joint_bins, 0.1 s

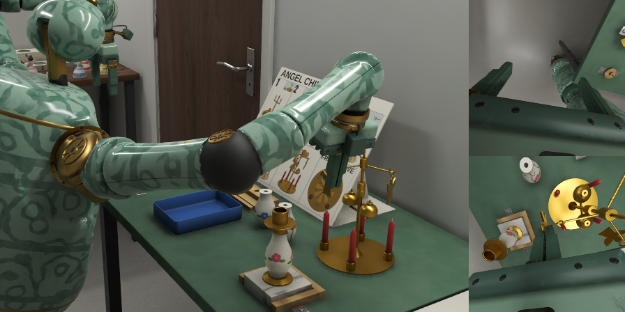R joints 150 70 -115 85 -112 129 -113, 510 -445 186, 2 20 -98, 99 -11 -1, 2. L joints 27 134 4 121 164 -96 54, 390 366 203, 0 0 -100, 0 -100 0, 110. Torso joints 164. Base. Camera -239 -1266 636, 51 79 -35, 84 -54 1

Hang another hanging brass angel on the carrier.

126 126 128 125 129 127 128 0 128 128 128 128 128 128 128 255 128 128 128 128
